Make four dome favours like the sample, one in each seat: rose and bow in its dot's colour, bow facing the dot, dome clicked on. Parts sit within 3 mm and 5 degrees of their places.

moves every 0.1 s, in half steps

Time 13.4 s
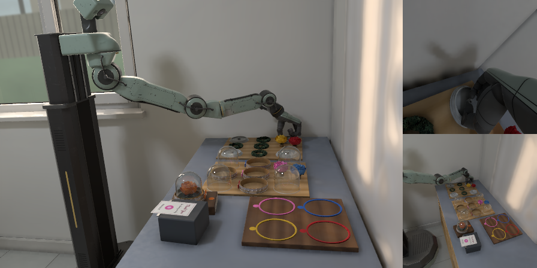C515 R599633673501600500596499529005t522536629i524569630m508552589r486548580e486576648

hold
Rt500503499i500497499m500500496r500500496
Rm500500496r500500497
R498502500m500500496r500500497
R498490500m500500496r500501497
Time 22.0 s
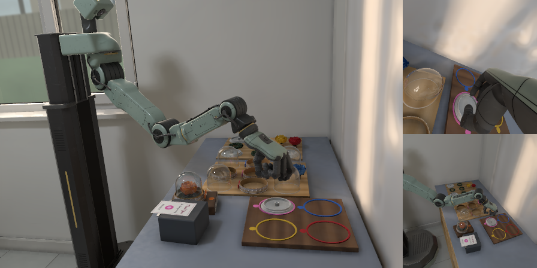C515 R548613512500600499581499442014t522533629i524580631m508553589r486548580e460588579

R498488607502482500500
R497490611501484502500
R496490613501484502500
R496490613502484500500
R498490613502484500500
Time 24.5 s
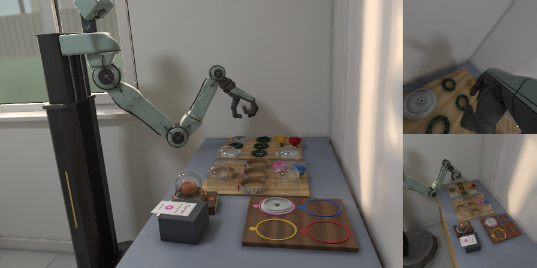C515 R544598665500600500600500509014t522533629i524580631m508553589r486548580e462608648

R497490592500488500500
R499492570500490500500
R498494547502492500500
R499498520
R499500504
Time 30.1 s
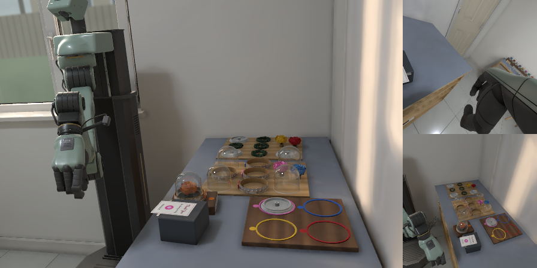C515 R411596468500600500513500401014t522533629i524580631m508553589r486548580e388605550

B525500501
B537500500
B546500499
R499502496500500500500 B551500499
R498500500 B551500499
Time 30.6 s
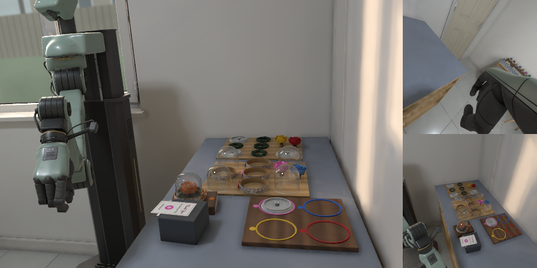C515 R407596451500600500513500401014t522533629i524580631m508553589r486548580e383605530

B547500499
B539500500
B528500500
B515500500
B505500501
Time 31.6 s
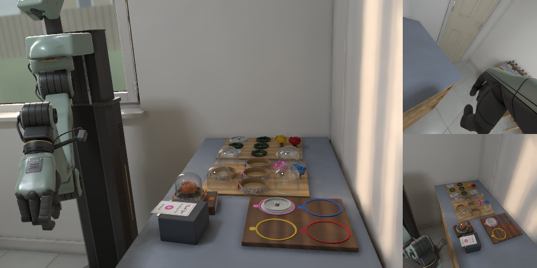C515 R408596431500600500517500401014t522533629i524580631m508553589r486548580e382605512

B504500527
R502500500 B504500531
R502500500 B504500536
B505500540
B506500544
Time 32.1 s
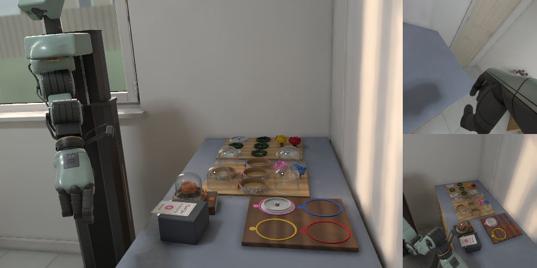C515 R429596436500600500529500404014t522533629i524580631m508553589r486548580e393605512

B506501547
B506501550
R502500500 B507501553
B507501556
B507501559
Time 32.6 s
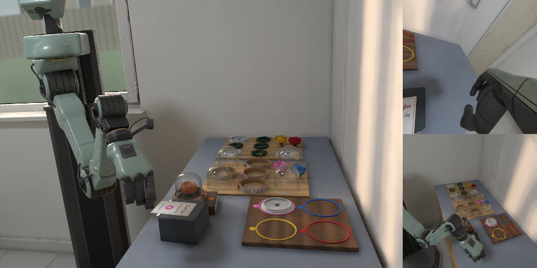C515 R457596446500600500546500411014t522533629i524580631m508553589r486548580e409605516

B507501561
B508501563
B508501565
B508501566
B509501567
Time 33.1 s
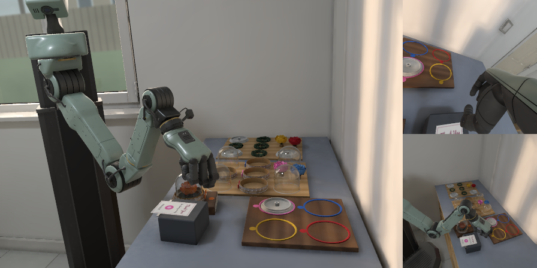C515 R491596469500600500566500425014t522533629i524580631m508553589r486548580e428605525

R500498502 B509501569
B508501569
B508501569
B509501569
B509501569
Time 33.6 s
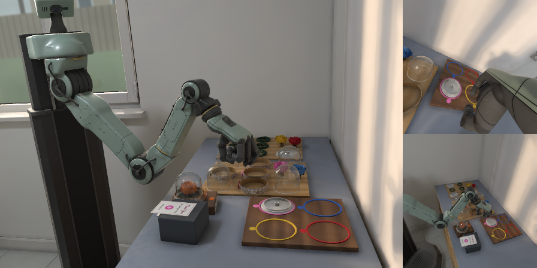C515 R523596506500600500585500447014t522533629i524580631m508553589r486548580e445605540

B508501569
B508501568
B508501566
B508501564
B508501562
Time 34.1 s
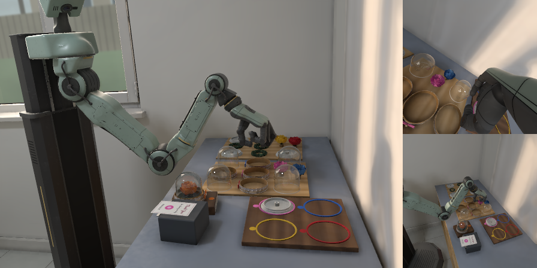C515 R541596545500600500596500471014t522533629i524580631m508553589r486548580e457605558

B507501561
B507501558
B507501556
B506501552
B505501549
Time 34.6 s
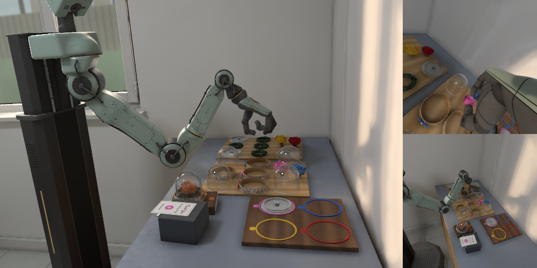C515 R549596582500600500600500493014t522533629i524580631m508553589r486548580e464605575

B505501546
B505501543
R500500498 B505501539
B504501534
B503501530
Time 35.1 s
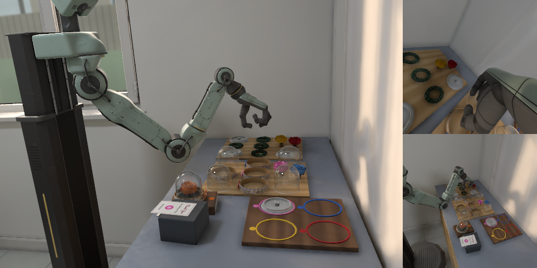C515 R549596606500600500600500508014t522533629i524580631m508553589r486548580e466605588

B503501526
B503501522
R500500498 B502501517
R501500496 B501501513
B501501509
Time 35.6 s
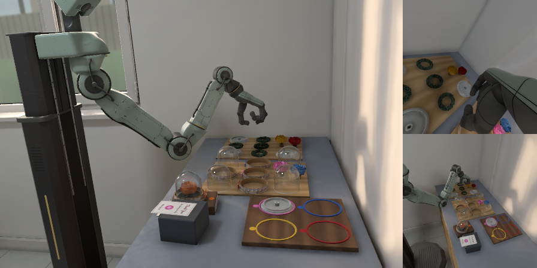C515 R547596620500600500599500516014t522533629i524580631m508553589r486548580e466605595

hold
hold
hold
hold
R510506501 B500500500
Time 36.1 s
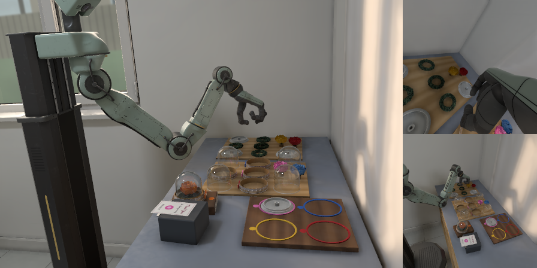C515 R547596621500600500598500517014t522533629i524580631m508553589r486548580e467605595

R525516500
R543528501500498500500
R558540500
R570546499
R578550501500498498500
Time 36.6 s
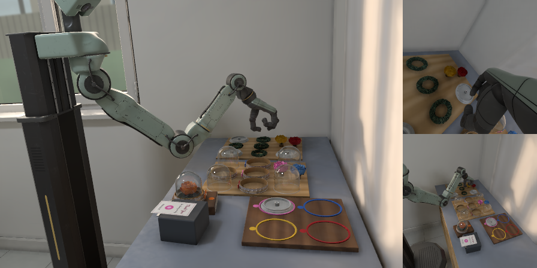C515 R560604621499600500598501518014t522533629i524580631m508553589r486548580e469603594

R582552502500496498500
R580554502
R574548500
R564542502501498496500
R547530502
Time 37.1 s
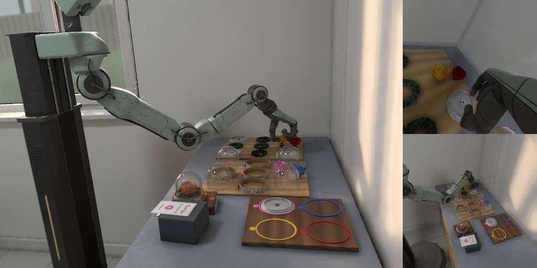C515 R582619622499600500598501521014t522533629i524580631m508553589r486548580e477595592

R531518500
R515510500
hold
R500500500
hold
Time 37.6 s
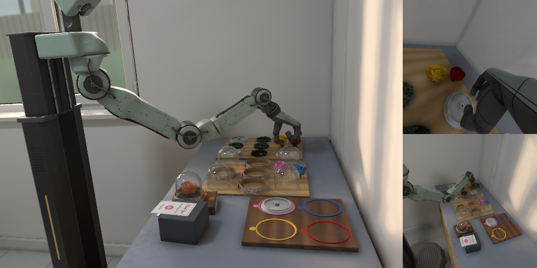C515 R585621622500600500598500521014t522533629i524580631m508553589r486548580e478593592

R500502500
R502512500
R502522500
R502536500
R500546500
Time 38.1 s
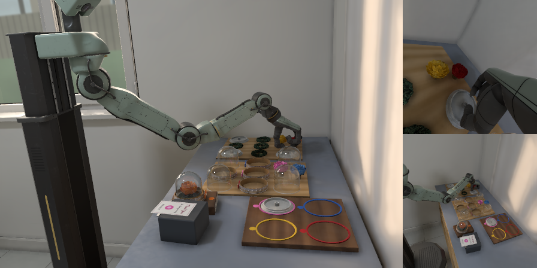C515 R585627622500600500598500521014t522533629i524580631m508553589r486548580e477595592

R500542500
R500528500
R500514500
hold
hold
Rt500503500i500496500
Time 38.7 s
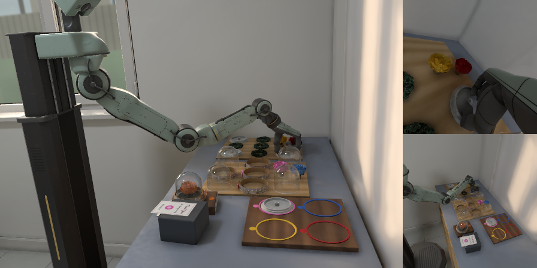C515 R585632622500600500598500521014t522533629i524580631m508553589r486548580e476597592

Rt500504500i500495500
Rt500504500i500495500
Rt500503500i500495500
Ri501495500
Rt500502500i501495500
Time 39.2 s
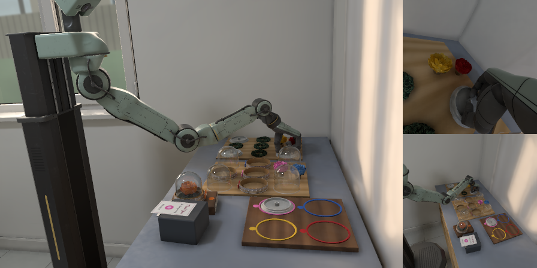C515 R585632622501600500598499521005t522538629i524573631m508553589r486548580e476597592

Rt500502500i501495500
Rt500498500i500495500
Rt500500499i500499499
Rt500503498i500498498m500500498r500500497
R500492500m500500496r500500496
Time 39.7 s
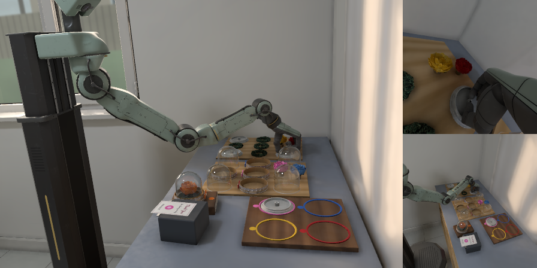C515 R585632622500600500598500521003t522539628i524568630m508553588r486548578e476597592

R500476500t500504499i500497499
R500458500m500500496r500500496
R500448500m500500496
R500442500t501504499m500500496r500500497
R500442500i501496499m500500496r500501497
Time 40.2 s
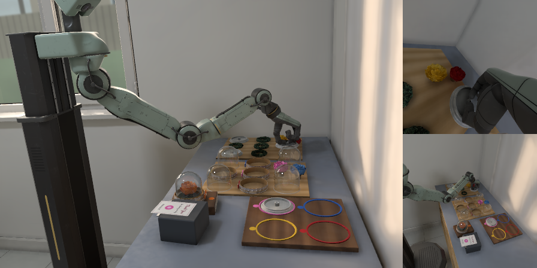C515 R585620622500600500598500521002t522540628i524568630m508553581r486548573e478594592

R500442498m500500496r500501497
R500444492
R501448482m500501498r500501498
R501452471
R502464453500504502500
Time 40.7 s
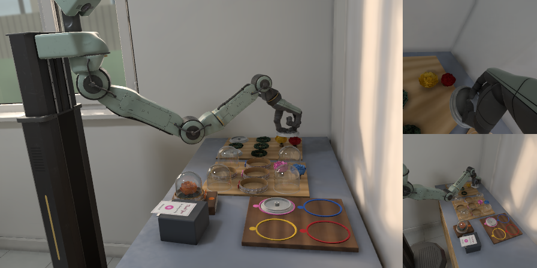C515 R585607618500600500598500521002t522540629i525568631m508554578r486550569e482589591

R503476433500510502500
R503488414500516500500
R505500400500516500500
R503508391500514500500
R503510389500514500500
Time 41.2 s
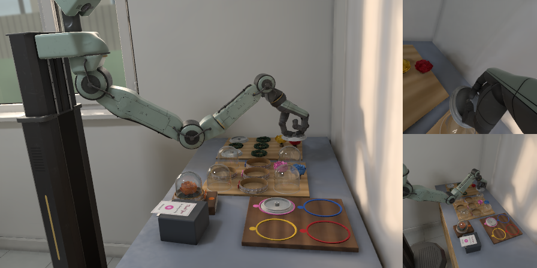C515 R586604594500600500600500508002t522540629i525568631m508554577r486550569e482590580

R503510391500516500500
R505508392500516500500
R503506391500514502500
R500506393498514501500
R498508392498516500500
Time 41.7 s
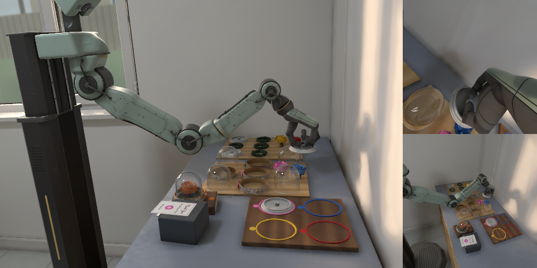C515 R587606564500600500600500494002t522540629i525568631m508554577r486550569e482591567

R496510392500516500500
R494508391500514500500
R494506391498514500500
R492508391498516500500
R490508392498516500500
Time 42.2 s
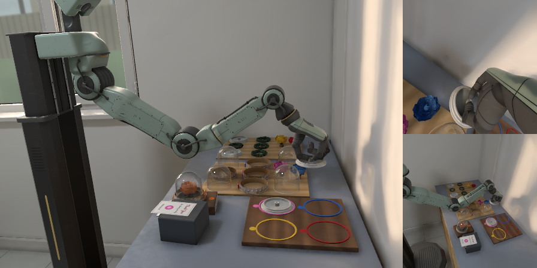C515 R585609530500600500597500478002t522540629i525568631m508554577r486550569e480590553

R488508392500516500500
R486508391500516500500
R484508393498514500500
R483506395498514500500
R481506394499516498500
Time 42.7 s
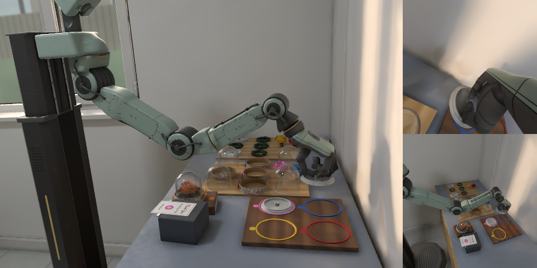C515 R581611500500600500593501464002t522540629i525568631m508554577r486550569e478586540

R481508394499516498500
R482508392500516500500
R482508392500516500500
R481508396498516500500
R481508402498516500500
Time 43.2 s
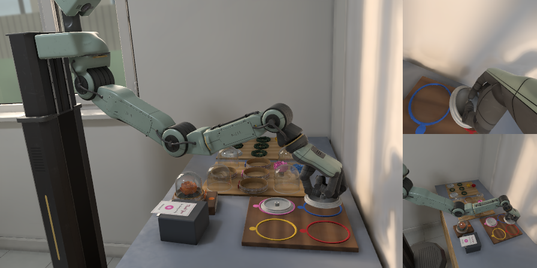C515 R576614471500600501587501450002t522540629i525568631m508554577r486550569e476579526

R486516418498512500500
R490532442498508500500
R492540465
R498540485
R501530496
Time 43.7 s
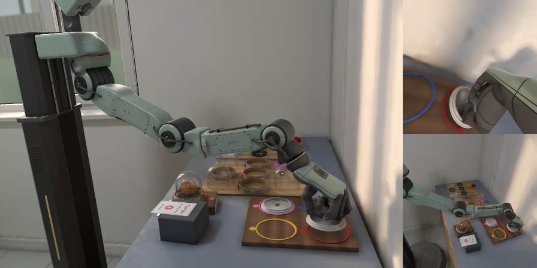C515 R573623459499600500584501446002t522540629i525568631m508554577r486550569e475573520

hold
R500502502
hold
hold
R506506500
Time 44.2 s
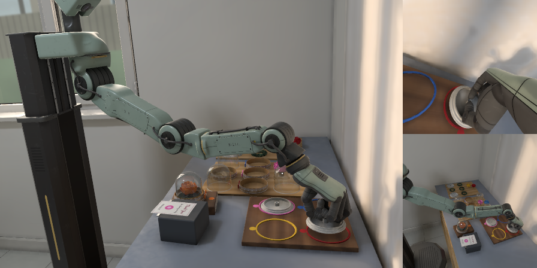C515 R573624459500600500584500446002t522540629i525568631m508554577r486550569e475574520

R508516500
R506520501
R502522500
R502520500
R500516500
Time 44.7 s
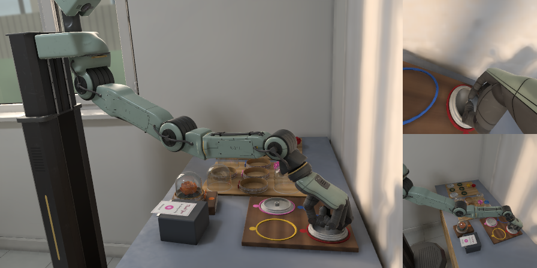C515 R575629459500600500584500446002t522540629i525568631m508554577r486550569e476572520

R500508500
hold
R500500500
hold
Rt501503499i500497498r500501500
Rt500501500i500499500r500501500
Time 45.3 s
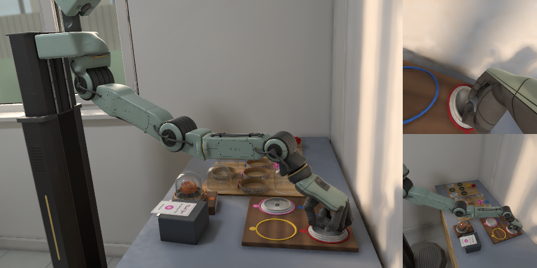C515 R575630459500600500584500446002t522540629i525568631m508554577r486550569e476572520

Rt500499500i500501500r500499500
Rr500499500
Rt500499500i500501500
Rt500499500i500501500
Rt500497500i500503500
Rt500493500i499508500m500499504r500499503
Ri498510500m500499507r500499506
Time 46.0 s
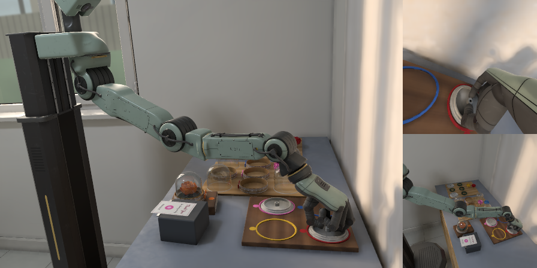C515 R575630459500600500584500446011t522533629i524574631m508553580r486549571e476572520

Rt500497500m500499509r500499507
Rt500501500i499504499m500500507r500500506
Ri500501499r500500504
R500498500m500500502r500500503
R500490500i500499500m500500502
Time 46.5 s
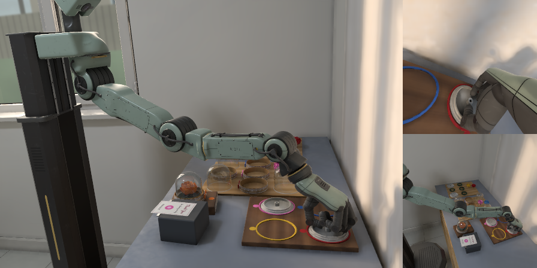C515 R575630459500600500584500446014t522533629i523580630m508552588r486549579e476572520

R500480500
R500476500
R500478500
hold
R500496500
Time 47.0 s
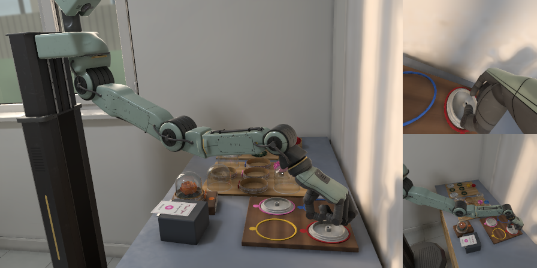C515 R575625459500600500584500446014t522533629i523579630m508552590r486549579e476572520

hold
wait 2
R500492500e500494500
R500480500e500482500
R500466500e500470500
R500454502e500464500
